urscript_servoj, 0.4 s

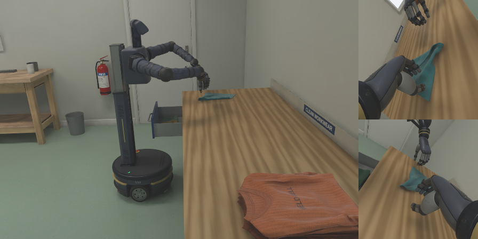R joints 80 48 -88 97 112 -44 -40, 540 -96 923, 4 20 -98, 25 95 20, 36, tips 15 21 124, 21 72 125, 4 72 125, -13 73 121, -28 74 109. L joints 102 53 -123 102 105 -21 -28, 562 173 894, 20 -5 -98, -45 88 -14, 35, tips 15 -22 125, 21 -72 125, 4 -72 126, -12 -73 122, -28 -75 109. Torso joints 664. Base. Camera 480 -2319 1490, -5 94 -34, 100 4 -4
servoj([1.3910, 0.8340, -1.5385, 1.6850, 1.9501, -0.7626, -0.6990]) # right
rq_move(160) # right
set_thumb([0.015, 0.021, 0.124]) # right
set_index([0.021, 0.072, 0.125]) # right
set_middle([0.004, 0.072, 0.125]) # right
set_ring([-0.013, 0.073, 0.121]) # right
set_little([-0.028, 0.074, 0.109]) # right
servoj([1.7837, 0.9165, -2.1448, 1.7849, 1.8305, -0.3635, -0.4854]) # left
rq_move(161) # left
set_thumb([0.015, -0.022, 0.125]) # left
set_index([0.021, -0.072, 0.125]) # left
set_middle([0.004, -0.072, 0.126]) # left
set_ring([-0.012, -0.073, 0.122]) # left
set_little([-0.028, -0.075, 0.109]) # left
set_torso([0.664])
set_base([0.000, 0.000, 0.0000])

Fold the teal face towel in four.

servoj([1.4245, 0.7208, -1.6107, 1.6761, 1.8296, -0.7297, -0.5380]) # right
set_little([-0.028, 0.075, 0.109]) # right
servoj([1.5509, 0.9291, -1.8497, 1.5712, 2.1751, -0.6682, -1.1573]) # left
set_thumb([0.015, -0.021, 0.125]) # left
set_ring([-0.012, -0.072, 0.122]) # left
set_base([0.000, 0.000, 0.0004])
